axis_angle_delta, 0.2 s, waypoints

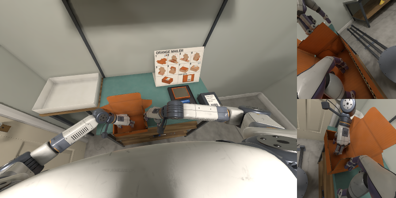R 322 -70 978, -10 -4 -99, 63 77 -9, 60, tips 15 11 125, 23 86 126, 6 87 125, -10 40 64, -21 39 58. L 356 111 867, 1 0 -100, 1 100 0, 58, tips 15 -10 124, 23 -85 125, 6 -82 125, -10 -40 65, -22 -40 59. Base. Head -9 57. Camera 117 -11 1568, 53 -8 -84, -15 -99 0

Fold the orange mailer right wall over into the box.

right position: 1.0 0.6 0.2; rotation: -0.21 0.02 0.98 9.2; gripper: 6.9; thumb: 0.0 -0.6 -0.1; index: 0.1 0.4 0.0; middle: 0.0 0.2 0.0; ring: 0.0 0.0 0.1; little: 0.0 0.0 0.1
left position: -0.4 0.3 -1.2; rotation: 0.71 0.60 -0.36 0.9; gripper: 5.8; thumb: 0.0 -0.1 0.1; index: 0.1 0.0 0.0; middle: 0.0 -0.2 0.1; ring: 0.0 0.0 0.0; little: 0.0 0.0 0.0
base: 0.0 0.0 0.0
head: 0.1 0.0
